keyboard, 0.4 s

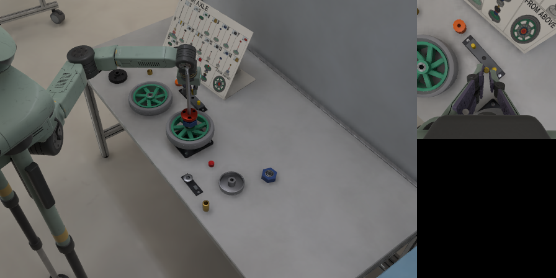R -69 1238 1353, 5 94 34, 99 0 -13, 10. Base. Camera 1334, 0 75 66, 100 0 0

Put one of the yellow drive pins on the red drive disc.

> d4 r13 s15 q16 x10
